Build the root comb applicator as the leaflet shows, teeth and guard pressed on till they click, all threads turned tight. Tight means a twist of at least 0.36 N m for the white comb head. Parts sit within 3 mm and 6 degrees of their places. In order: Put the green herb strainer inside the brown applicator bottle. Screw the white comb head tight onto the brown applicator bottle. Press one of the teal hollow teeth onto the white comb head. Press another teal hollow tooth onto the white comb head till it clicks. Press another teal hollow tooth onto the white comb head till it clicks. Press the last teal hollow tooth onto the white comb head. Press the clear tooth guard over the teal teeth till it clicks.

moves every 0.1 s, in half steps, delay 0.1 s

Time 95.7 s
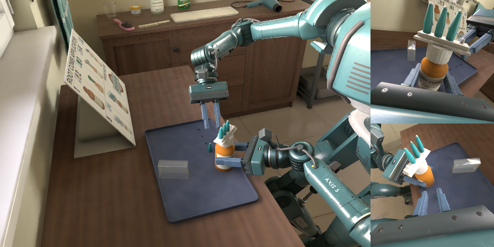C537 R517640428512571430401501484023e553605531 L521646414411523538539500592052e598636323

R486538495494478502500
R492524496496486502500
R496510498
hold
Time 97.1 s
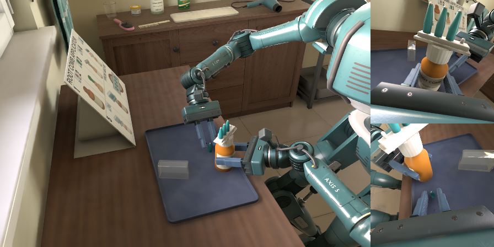C537 R516655426522568430405500470023e551614523 L521646414411523538539500592052e598636323

hold
hold
R498500500502500500477
hold
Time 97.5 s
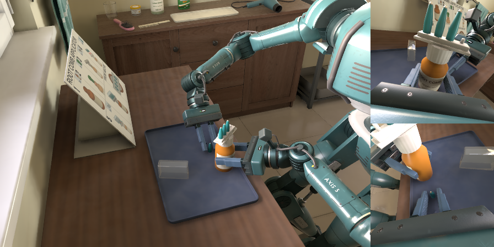C537 R516656425522568430405500470023e551614523 L521646414411523538539500592052e598636323

hold
hold
hold
hold
R500488500
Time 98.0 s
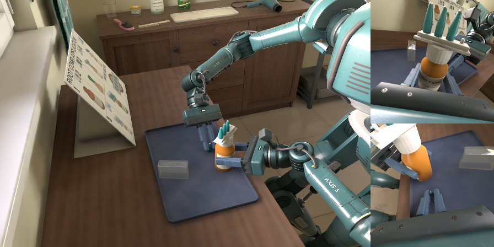C537 R516656425522569431405500470011e551614522 L521646414411523538539500592052e598636323

R500472500
R494452502500510500500
R490440504500520500500
R490432504500530500500
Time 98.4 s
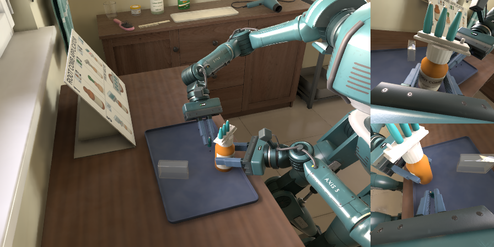C537 R515649426518569430403500474011e551612524 L521646414411523538539500592052e598636323

R494432502500534500500
R500436496502536500500
R508438492502538500500
R517442485500538500500
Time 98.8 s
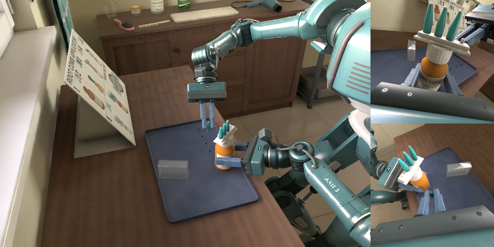C537 R515637426503570429400500496011e552605530 L521646414411523538539500592052e598636323

R523446481498538500500
R527452479498538500500
R529458479498538498500
R531466475498538498500e481482483
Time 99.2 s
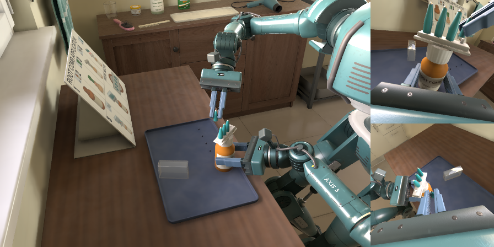C537 R520624422480570431404499527011e552600532 L521646414411523538539500592052e598636323

R531474473498536500500
R529484473498534500500
R525494475498530500500
R515510483498520500500
